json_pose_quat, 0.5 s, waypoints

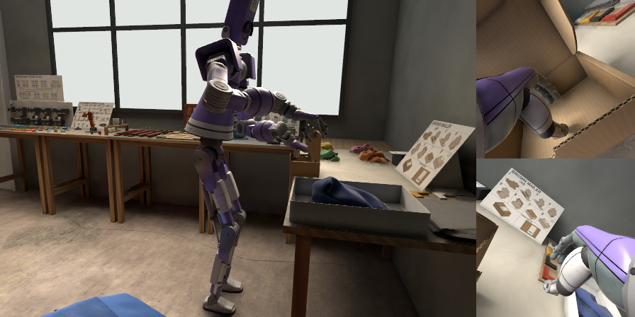R 451 -243 1000, 38 -2 -92, 92 -2 39, 40, tips 15 19 124, 24 74 126, 6 74 125, -10 40 66. L 416 -32 828, 20 1 -98, -98 2 -20, 48, tips 15 -15 124, 23 -78 126, 6 -78 125, -10 -41 66. Base. Camera 415 -1579 1165, -21 96 -20, 98 22 2
{"right": {"position": [0.451, -0.243, 1.000], "rotation": [0.144, 0.702, 0.685, 0.134], "gripper": 0.040, "thumb": [0.015, 0.019, 0.124], "index": [0.024, 0.074, 0.126], "middle": [0.006, 0.074, 0.125], "ring": [-0.010, 0.040, 0.066]}, "left": {"position": [0.416, -0.032, 0.828], "rotation": [0.072, -0.697, 0.710, -0.067], "gripper": 0.048, "thumb": [0.015, -0.015, 0.124], "index": [0.023, -0.078, 0.126], "middle": [0.006, -0.078, 0.125], "ring": [-0.010, -0.041, 0.066]}, "base": [0.000, 0.000, 0.000]}

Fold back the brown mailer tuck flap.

{"right": {"position": [0.454, -0.292, 1.000], "rotation": [0.032, 0.708, 0.705, 0.029], "ring": [-0.010, 0.040, 0.065]}, "left": {"position": [0.458, -0.034, 0.826], "rotation": [0.073, -0.705, 0.702, -0.067], "gripper": 0.047, "thumb": [0.015, -0.016, 0.124], "index": [0.023, -0.077, 0.126]}, "base": [0.000, 0.000, -0.001]}
